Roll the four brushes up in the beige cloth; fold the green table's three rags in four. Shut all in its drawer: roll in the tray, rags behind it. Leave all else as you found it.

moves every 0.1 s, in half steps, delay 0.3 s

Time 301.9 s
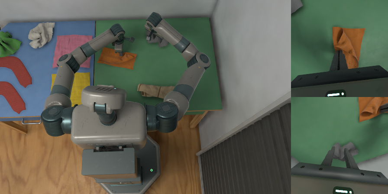C570 R517855476512598517418500558040e570808408 L458881461500600500503500400003e390820410

L522498458500466500500
L518500460500466500500
L518498462500468500500
L516498460500468500500e504510496
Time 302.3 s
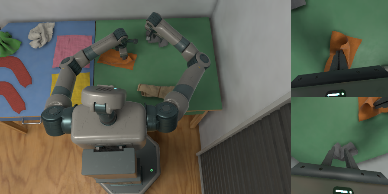C570 R517855476512598517418500558040e570807408 L463881453500600500526500404003e392825407

L516498460500468500500e498500500
L514498460500466500500e498498502
L514498460500466500500e498496502
L516498458500466498500e498496502
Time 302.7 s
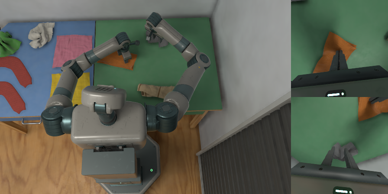C570 R517855476512598517418500558040e570808408 L466881448500600500542500409003e393827406

L516498454500466498500e495490507
L515498452498466498500e497490506
L513498450498464500500e500496502
L514498456498464500500e502496502
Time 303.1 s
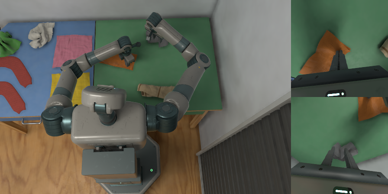C570 R517855476512598517418500558040e570808408 L469881440500600501561500421003e392827406

L512496463500464500506e502492504
L509490473500464500500e503490506
L508478479500464500505e501482512
L507462485500464500500e500468520
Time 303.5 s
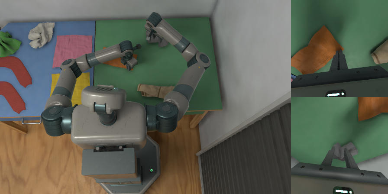C570 R517855476512598517418500558040e570808408 L472881434500600500574500433003e392826407

L505452489500466500500e499456526
L501462494500476500500e498464520
L500478496
hold
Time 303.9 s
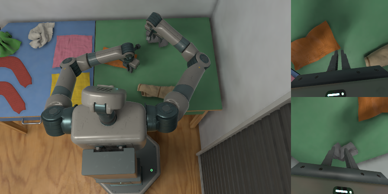C570 R517855476512598517418500558040e570808408 L473878431500600501587501450013e392821410

hold
hold
L502500522500492500507
L505504546500482502515
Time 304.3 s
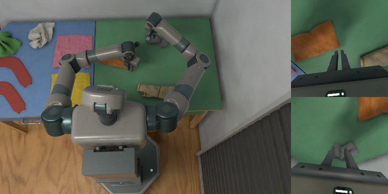C570 R517855476512598517418500558040e570808408 L474874430500600500590501457013e392819411

L509506567500474502500
L509506573500472504507
L511506573502474504500
L509504569502476504500
L505502548504482502500
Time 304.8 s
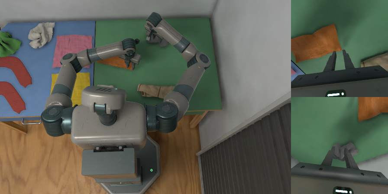C570 R517855476512598517418500558040e570808408 L475875438498600500594501466035e396817412

L501500526
hold
hold
hold
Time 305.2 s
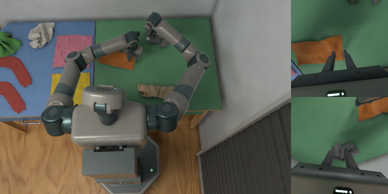C570 R517855476512598517418500558040e570808408 L476876449496600500598504479035e401815413

hold
L500510500500502500500
L502522502
L502528502
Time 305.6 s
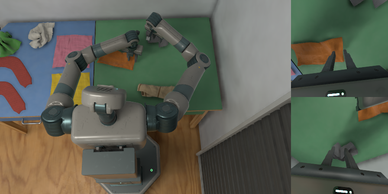C570 R517855476512598517418500558040e570808408 L476876449496600501598504480035e401815413

L502526500500502500500
L500522500
L500518498
L500514498
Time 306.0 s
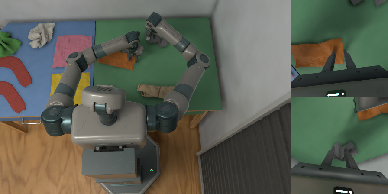C570 R517855476512598517418500558040e570808408 L477881450496600501598504478035e403817412

L498510498
L498506498
hold
hold
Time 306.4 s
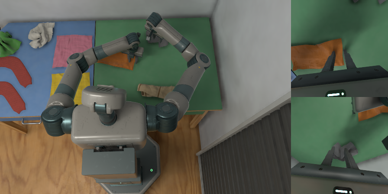C570 R517855476512598517418500558040e570808408 L477883450496600501597504478035e403818412

L496506498500500500495
L494506499
L492506499500500500495
L492506499
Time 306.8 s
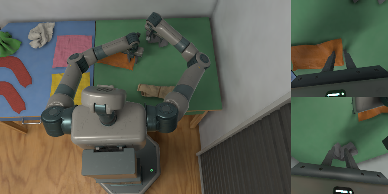C570 R517855476512598517418500558040e570808408 L477883450497600501597503478030e403818412

L492506499500500500494
L490506499500500502500
L490506499500500502495
L490506499
